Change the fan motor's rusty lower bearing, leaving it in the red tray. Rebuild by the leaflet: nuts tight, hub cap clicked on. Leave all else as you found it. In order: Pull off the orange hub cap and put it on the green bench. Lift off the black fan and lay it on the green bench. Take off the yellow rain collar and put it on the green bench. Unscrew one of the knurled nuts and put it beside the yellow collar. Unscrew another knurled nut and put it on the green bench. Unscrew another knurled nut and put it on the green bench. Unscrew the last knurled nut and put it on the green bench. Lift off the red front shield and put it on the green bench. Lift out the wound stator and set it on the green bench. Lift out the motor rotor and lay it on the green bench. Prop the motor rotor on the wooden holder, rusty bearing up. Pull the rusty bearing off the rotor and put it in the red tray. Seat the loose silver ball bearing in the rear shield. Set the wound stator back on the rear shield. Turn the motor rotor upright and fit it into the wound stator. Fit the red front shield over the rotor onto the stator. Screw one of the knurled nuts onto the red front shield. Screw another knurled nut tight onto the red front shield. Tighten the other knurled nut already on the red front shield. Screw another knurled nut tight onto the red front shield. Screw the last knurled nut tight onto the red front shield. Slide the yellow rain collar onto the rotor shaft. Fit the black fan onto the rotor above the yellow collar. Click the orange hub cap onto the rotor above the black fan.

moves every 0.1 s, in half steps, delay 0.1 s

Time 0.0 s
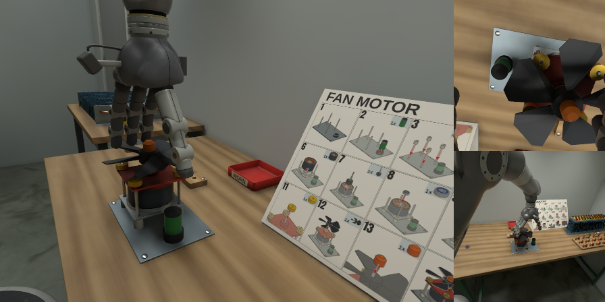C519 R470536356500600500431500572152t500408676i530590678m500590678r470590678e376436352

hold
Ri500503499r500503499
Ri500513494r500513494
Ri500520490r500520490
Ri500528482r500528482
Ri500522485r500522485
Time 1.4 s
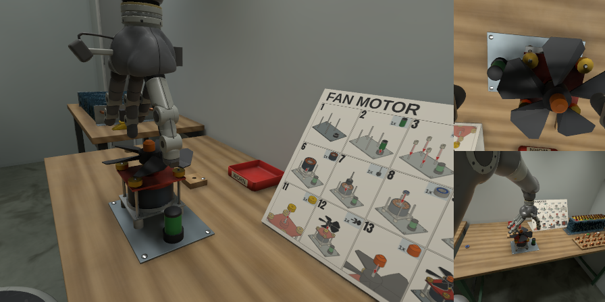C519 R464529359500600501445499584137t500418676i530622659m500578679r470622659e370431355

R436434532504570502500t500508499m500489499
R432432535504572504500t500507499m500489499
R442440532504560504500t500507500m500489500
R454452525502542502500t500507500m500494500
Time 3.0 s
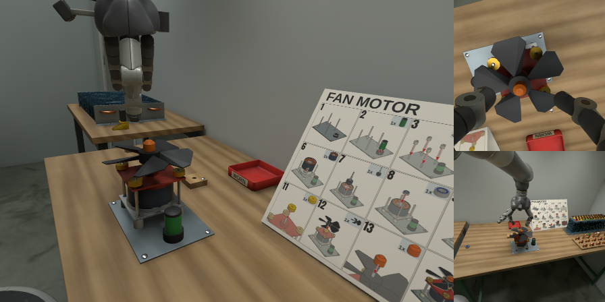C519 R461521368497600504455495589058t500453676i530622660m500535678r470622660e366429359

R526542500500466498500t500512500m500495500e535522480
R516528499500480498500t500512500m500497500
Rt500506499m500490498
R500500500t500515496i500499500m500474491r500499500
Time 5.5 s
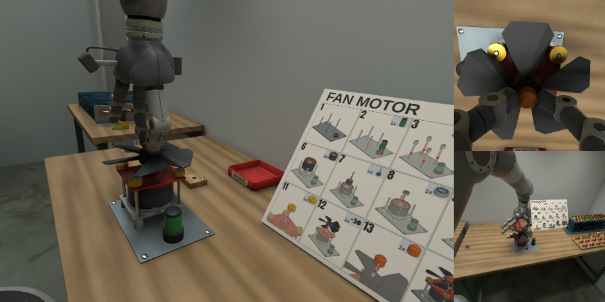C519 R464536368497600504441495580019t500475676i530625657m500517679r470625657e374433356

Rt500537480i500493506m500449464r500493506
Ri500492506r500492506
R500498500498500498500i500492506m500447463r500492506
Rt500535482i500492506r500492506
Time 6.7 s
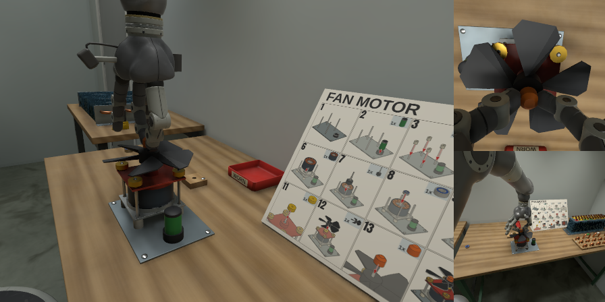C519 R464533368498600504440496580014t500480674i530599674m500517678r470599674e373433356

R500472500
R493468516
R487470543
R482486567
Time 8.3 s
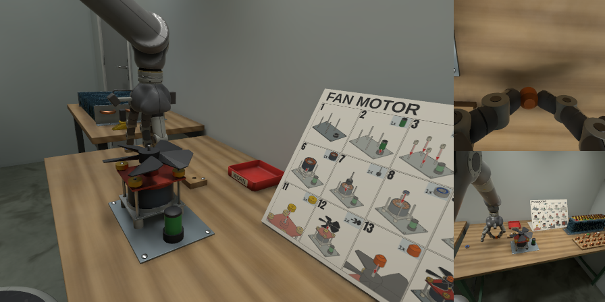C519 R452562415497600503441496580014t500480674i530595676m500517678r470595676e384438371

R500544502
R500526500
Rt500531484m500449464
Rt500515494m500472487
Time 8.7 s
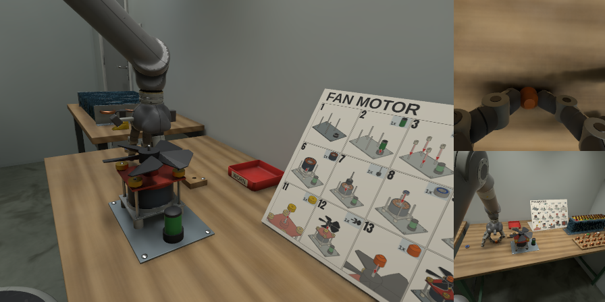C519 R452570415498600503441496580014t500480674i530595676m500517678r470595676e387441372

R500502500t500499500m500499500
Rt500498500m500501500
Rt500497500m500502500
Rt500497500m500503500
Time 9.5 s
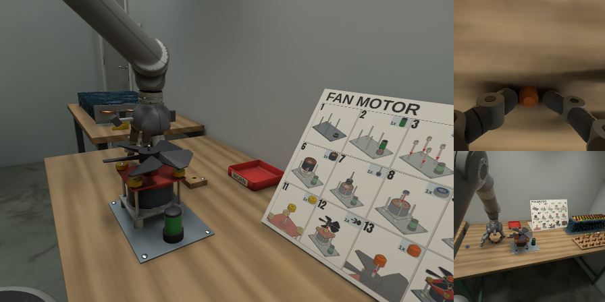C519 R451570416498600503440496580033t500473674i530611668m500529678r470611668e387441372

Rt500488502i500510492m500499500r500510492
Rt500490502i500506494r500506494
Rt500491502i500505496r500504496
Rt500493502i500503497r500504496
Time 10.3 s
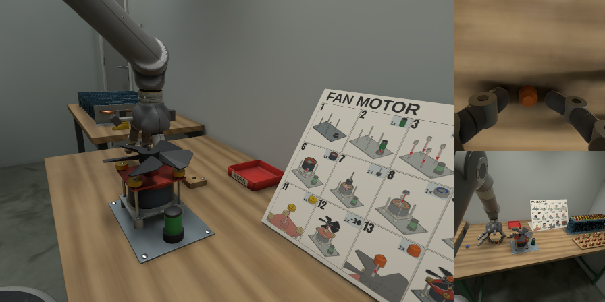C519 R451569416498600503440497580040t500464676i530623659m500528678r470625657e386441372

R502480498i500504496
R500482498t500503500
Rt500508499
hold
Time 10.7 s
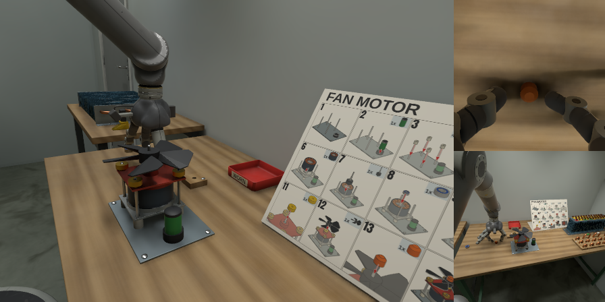C519 R451567415498600503441496580039t500466677i530625657m500528678r470625657e385439371

Rt500506499
hold
Rt500494502m500507502
Rt500474506m500527505
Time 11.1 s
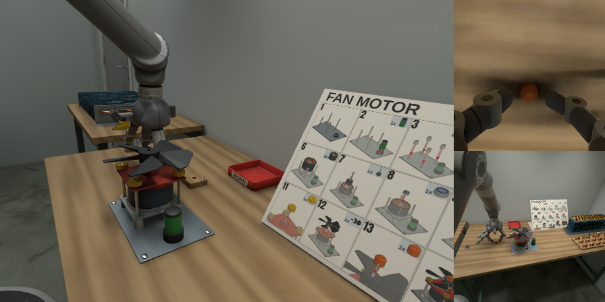C519 R451567415498600503441496580037t500469677i530625657m500529679r470625657e385439371

Rt500454504m500548503
Rt500448499m500553498
Rm500539495
Rt500477495
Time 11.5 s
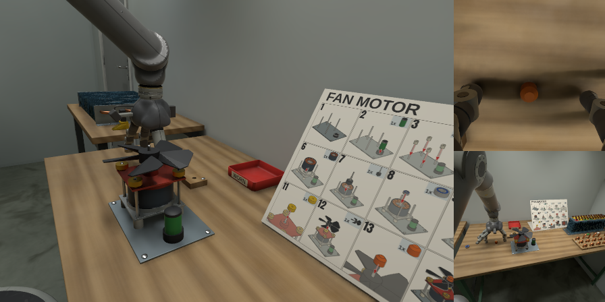C519 R451567415498600503441496580141t500420680i530625657m500584680r470625657e385439371

Rt500488496
Rt500493497
R500498502t500499498m500497500
R496486506t500509499m500488500
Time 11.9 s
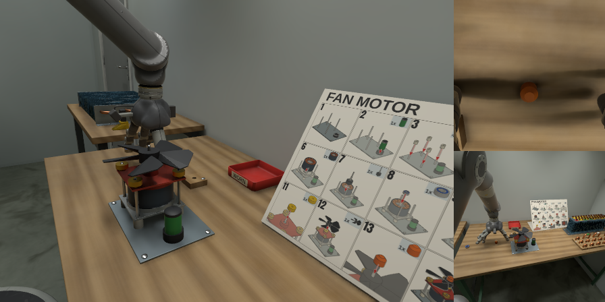C519 R451567415498600503441496580152t500409677i530625657m500590679r470625657e385439371

R493472511t500510499
R487456517t500510499m500491499
R485444519t500508499m500491499
R491424509t500507499m500490499
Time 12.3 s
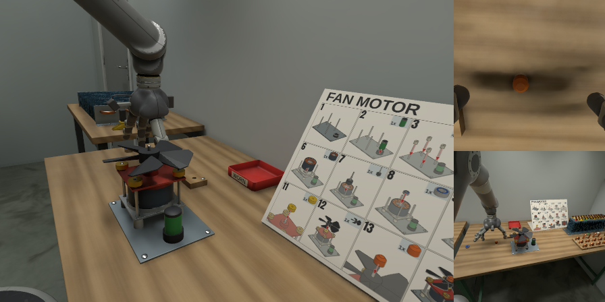C519 R449555419498600503440496580128t500423676i530625657m500574678r470625657e380435372

R499408490t500506500m500489500
R508406469t500507500m500489500
R515412455t500507500m500488500
R520426439500504502500t500508500m500488500
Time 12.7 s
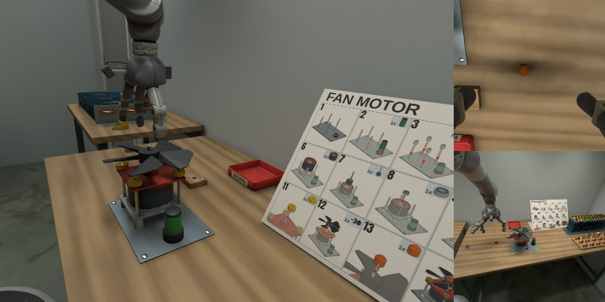C519 R451535412498600504441496580107t500430676i530625657m500560678r470625657e370429371

R523438424500510502500t500508500m500488500
R526454414498516500500t500508500m500488500
R528468408498518500500t500509500m500488495
R530482404498520500500t500509500m500488489
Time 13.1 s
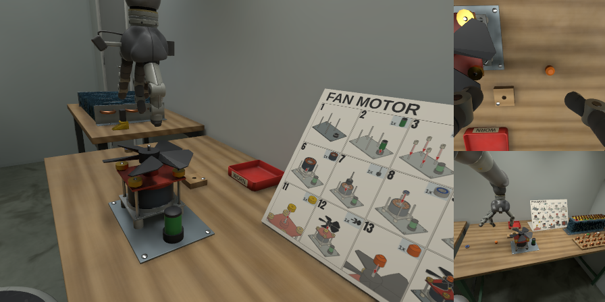C519 R457526392498600503451496587083t500439676i530625657m500545676r470625657e366428367

R530494404500522500500t500510500m500487483
R528508406500522500500t500510500m500490487
R526522408498520500500t500509499m500497493e520514467
R521534430498516500500t500511492m500498497
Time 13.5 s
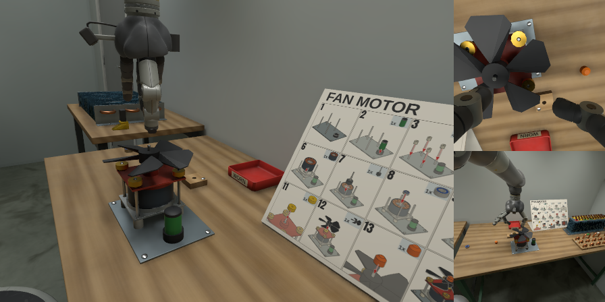C519 R462528374499600504464496593062t500448676i530625657m500533661r470625657e369430360

R513536457498510500500t500512487m500499499
R505524484t500512484
Rt500511490i500500501m500497499
Rt500511499i500495504m500485495r500497502
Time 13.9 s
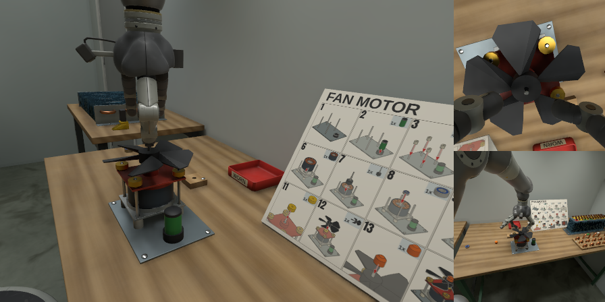C519 R464533368498600503468497595046t500463661i530625656m500532660r470625657e372432358

R500500500t500498502i500499501m500501500r500500499
Rt500498497m500504501r500501499
Rt500498496m500507502
Rt500500497i500505496m500503501
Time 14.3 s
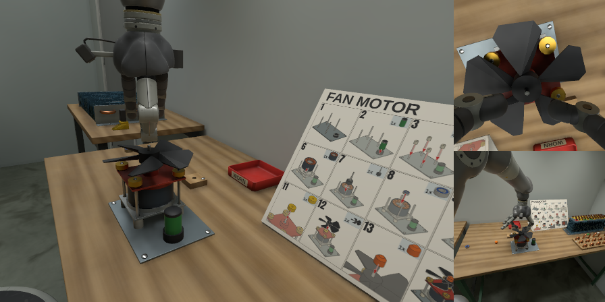C519 R464533368499600503468497595043t500465658i530621660m500531659r470625656e372432358

Ri500505496
Ri500503497
Rm500501500
Ri500501499
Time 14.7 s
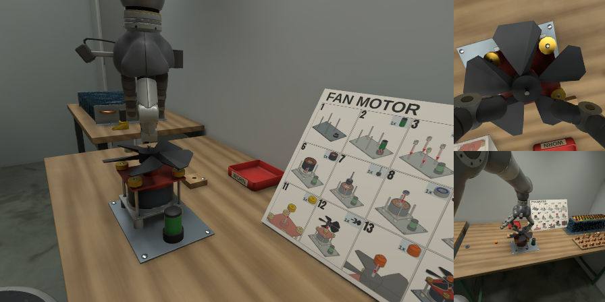C519 R464533368499600503468497595044t500465658i530623659m500532660r470625657e372432358

R500502500500502500500i500503497
R500514500502514500500
R502530500502524500500
R502538500500518500500
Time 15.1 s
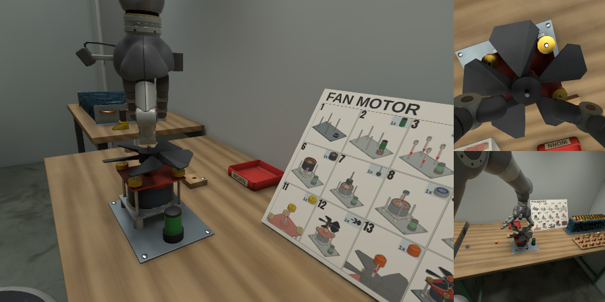C519 R464536368499600504478496597044t500465658i530622659m500533660r470625657e373432358

R500538500
R500522500
R500508500
hold
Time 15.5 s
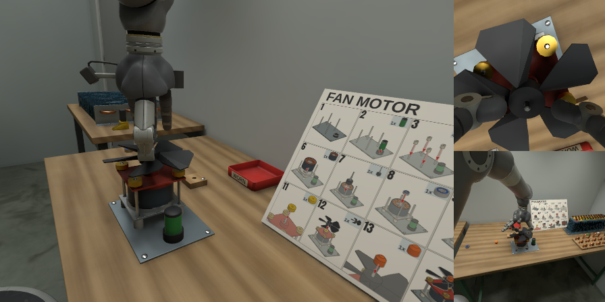C519 R464542368499600503480497598044t500465658i530622659m500533660r470625657e375433358

R498500500
Rt500505500i500502498m500497500
Rt500507500m500495500
hold
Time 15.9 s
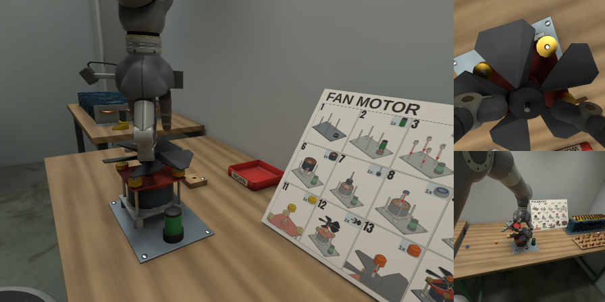C519 R464542368499600503480497598037t500469658i530621660m500529660r470625657e374433358

Ri500503497m500495500
Rt500498499m500495500
Rm500495500
Rm500495500
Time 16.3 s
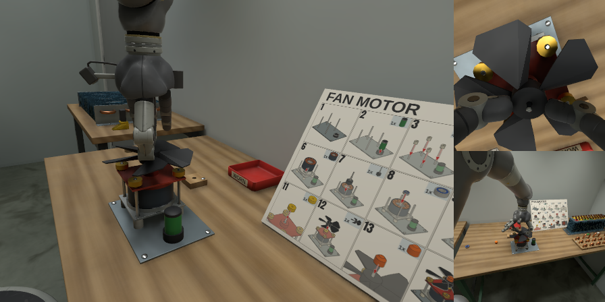C519 R464542368499600503480497598032t500469658i530621660m500525660r470625657e374433358

Rt500499500m500495500
Rt500502500m500498499
Rt500507498i500501499m500493496r500496504
Rt500510497i500497502m500488494r500493506
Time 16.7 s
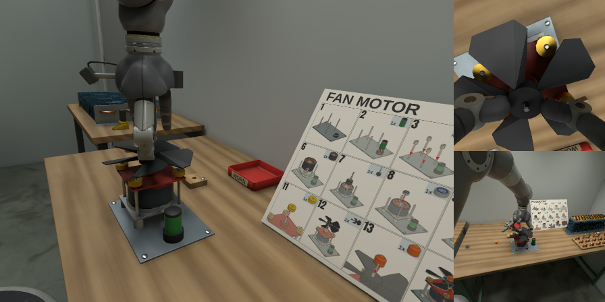C519 R464541368499600503480497598032t500468658i530621661m500523660r470624657e374433358

Rt500511496i500493505m500485493r500493506
Rt500512496i500493505m500484493r500492506
Ri500496503r500492506
Ri500499501r500492506
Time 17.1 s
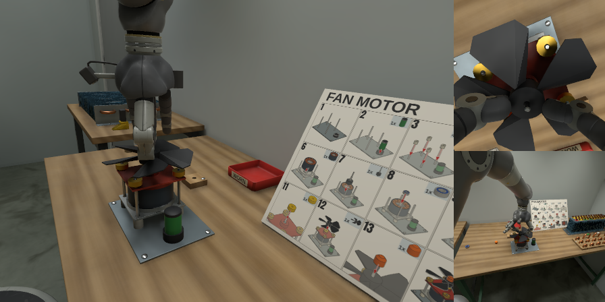C519 R464541368499600503480497598031t500470658i530608670m500524660r470615665e374433358

Rt500511495m500483492r500492505
Ri500501499r500492505
Rr500492505
R500498500r500492505
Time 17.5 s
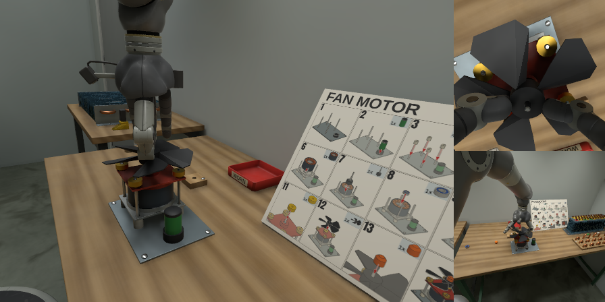C519 R464541368499600503480497598031t500470658i530608670m500524661r470606671e374433358

R500482500i500497502
R500464500i500495503r500496502
R500452500
R503452510i500498501
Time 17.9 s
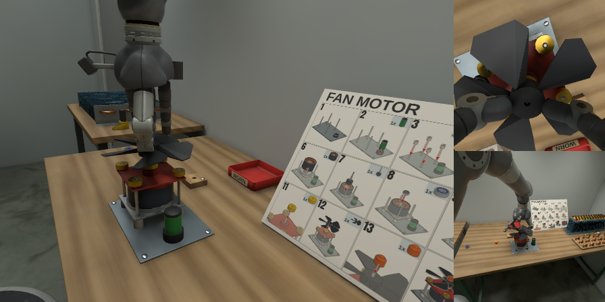C519 R464535368499600503480497598031t500470658i530604673m500524661r470599675e372432359

R507466546500496500500i500498501r500498500
R513482581500492500500
R517502603500490500500i500498501r500497501
R519518607500488500500
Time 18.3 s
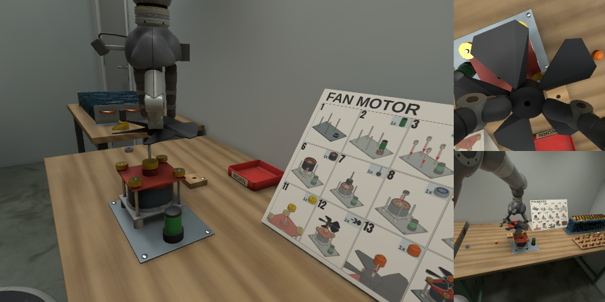C519 R467530383499600504475496597031t500470658i530602673m500524661r470597675e374432363

R519526607500488500500
R517530607500486500500i500498501r500498501
R517532607500486498500
R517532605500486498500
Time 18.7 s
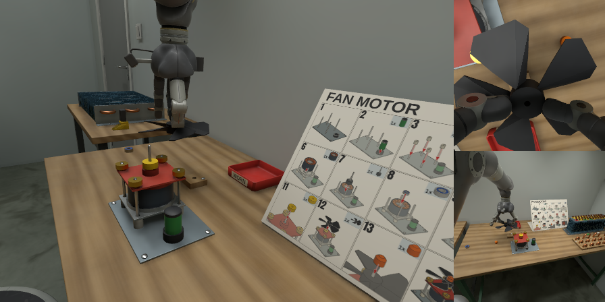C519 R471538410499600503464497593031t500470658i530600674m500524661r470595676e384438371

R517534605502484500500
R517536605502484500500
R517538603500484498500e543546543
R517540603500484498500
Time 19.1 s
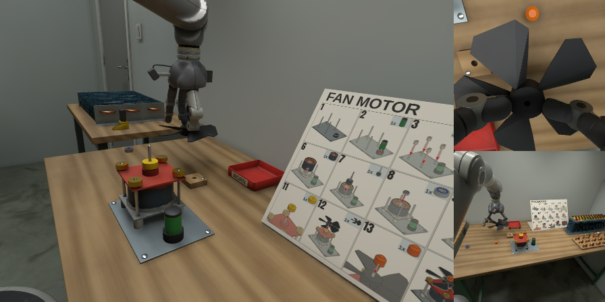C519 R475545431498600502454497589031t500470658i530600674m500524661r470595676e394448382

R517542601502486498500
R517546599502488498500
R517548599502488498500
R516552593500488498500
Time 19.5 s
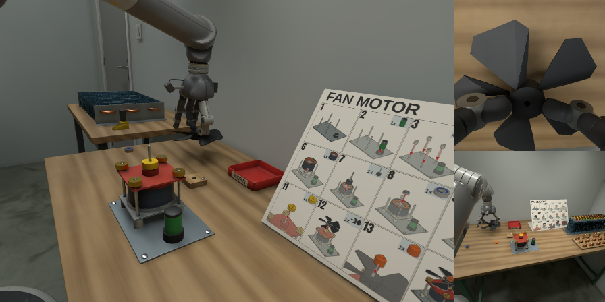C519 R479557456498600502444497583031t500470658i530600674m500524661r470595676e402462395

R513558579500490500500
R510556561502492500500
R508542532
R503524508
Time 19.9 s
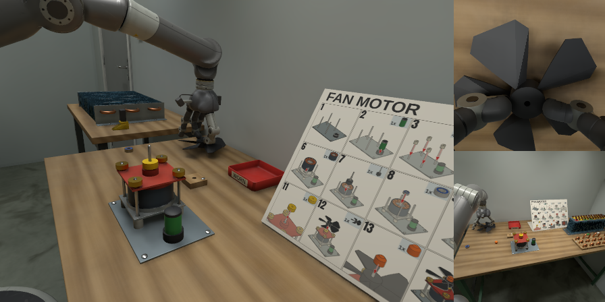C519 R480567467497600502441496580031t500470658i530600674m500524661r470595676e407475406

R500510498
hold
hold
hold
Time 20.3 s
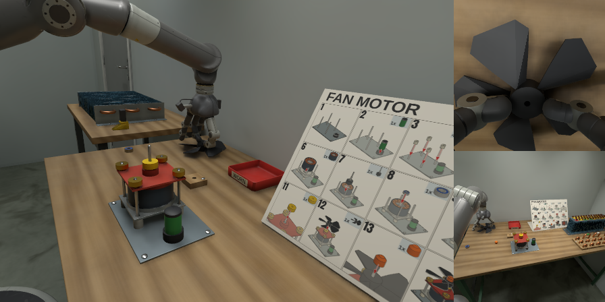C519 R480569467498600503441496580031t500470658i530600674m500524661r470595676e407476406

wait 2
R502504500
R502508500
R500510500
R498508498
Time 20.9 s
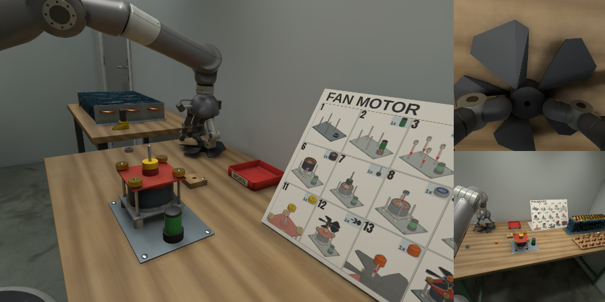C519 R481570467498600503441496580031t500470658i530600674m500524661r470595676e407476406

R498510498
R500512500
R500500500
hold
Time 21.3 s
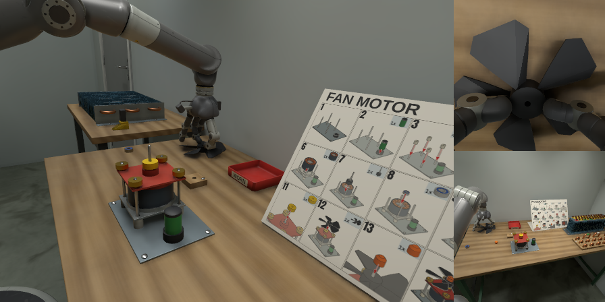C519 R481570467498600503441496580031t500470658i530600674m500524661r470595676e407476406

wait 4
Rt500507497i500499500m500489495
Rt500501499i500499500m500498499
Rt500499500i500501500m500501500
Rt500497500i500501500m500503500
Rt500496500m500504500
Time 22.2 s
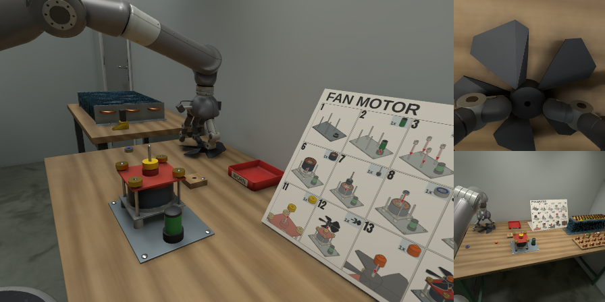C519 R481570467498600503441496580034t500469658i530601674m500526661r470595676e407476406

Rt500493500i500504498m500508500r500505497
Rt500497500i500512492r500516491
Ri500517488r500520488
Ri500515489r500520488
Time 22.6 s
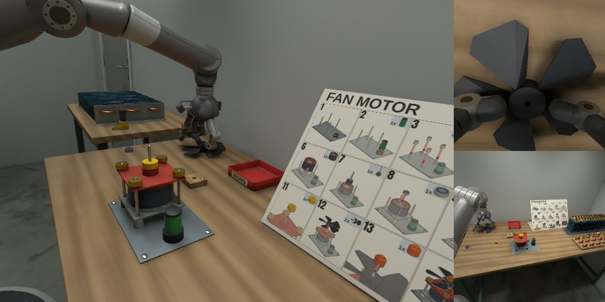C519 R481570467498600503441496580044t500465658i530610668m500532661r470607669e407476406

Ri500513490r500516489
Ri500509493r500510492
Rm500500499
Rr500502498
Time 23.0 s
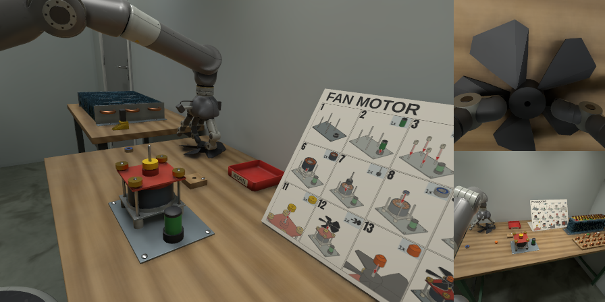C519 R481570467498600503441496580045t500465658i530624658m500533661r470621660e407476406

R500494500r500503497
R500482500r500503497
R497466488t500503500m500495500r500505496
R493450460
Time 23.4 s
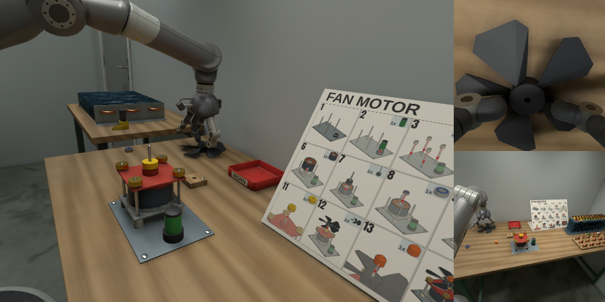C519 R480565465498600503441496580041t500466658i530624657m500531660r470620661e406474405

R490442435t500505500
R487444417t500504499m500498499r500503497
R484452411t500502500m500499500r500502498
R482458409t500501499m500496499
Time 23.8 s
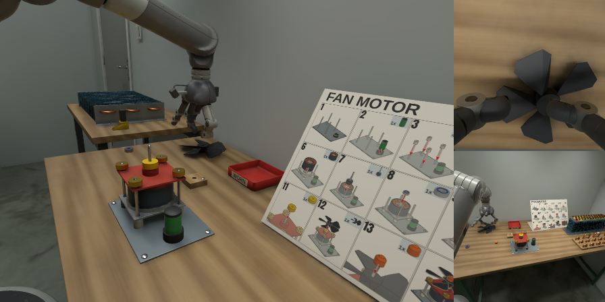C519 R477553447498600503441497580035t500469658i530624657m500527659r470622660e401459392

R484462407t500505498i500496503m500491497r500499501
R484464405t500501500i500500499m500499500r500503497
R486466403m500503502r500504496
R484466405i500503497
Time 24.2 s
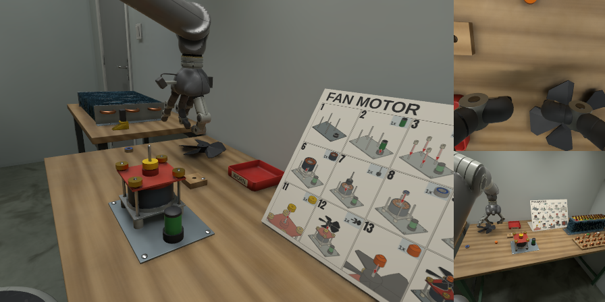C519 R474545425499600503441496580031t500471657i530623658m500525660r470621660e393447379

R484468405m500503501r500505496
R484470405r500503497
R486472403r500504497
R486472403r500501499
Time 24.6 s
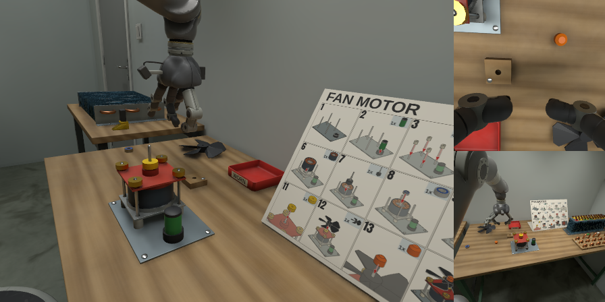C519 R471539406498600503441496580033t500471658i530625657m500527660r470624657e385439369

R484474403e465478458
R483478401
R483482401r500502498
R484484403
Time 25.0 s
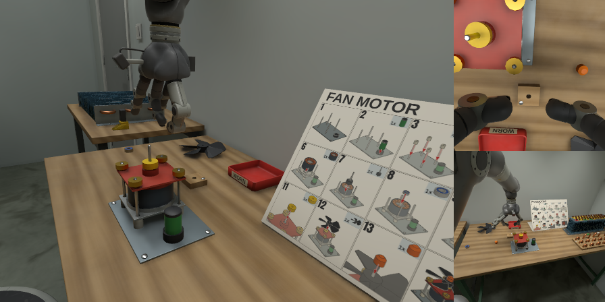C519 R467534384498600503441496580033t500470658i530625657m500527660r470623659e377434361

R484494409
R489508429
R493516454
R497510482
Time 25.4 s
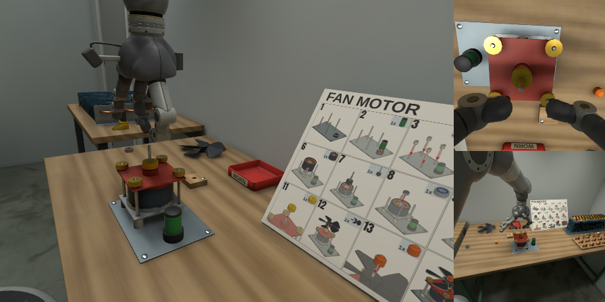C519 R464535368498600503441496580033t500470658i530624657m500527660r470623659e373433356

hold
hold
hold
R500524500
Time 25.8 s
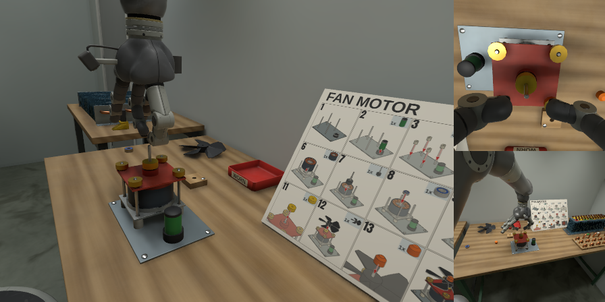C519 R464536368498600503441496580033t500470658i530625657m500527660r470623659e373433356

R500546500
R500554500
R500548500
R498528500
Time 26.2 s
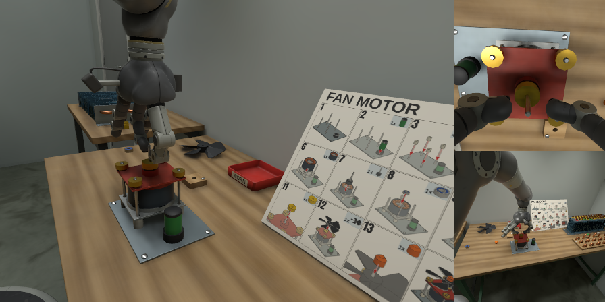C519 R464547368497600503441496580033t500470658i530624657m500527660r470623659e377436355

hold
hold
Rt500504500m500496500r500502498
Rt500505500m500495500
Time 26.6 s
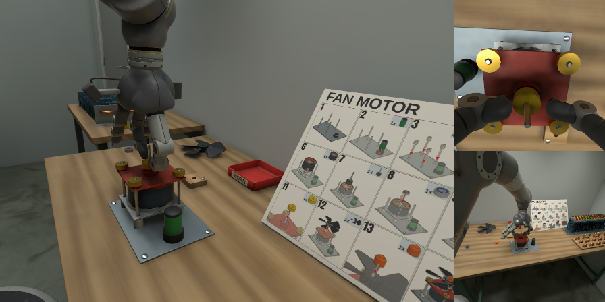C519 R464547368498600503441496580030t500472658i530624657m500526660r470623659e377436355

Rm500495500
Rt500504500m500495500
Rm500495500
Rt500498500m500495500
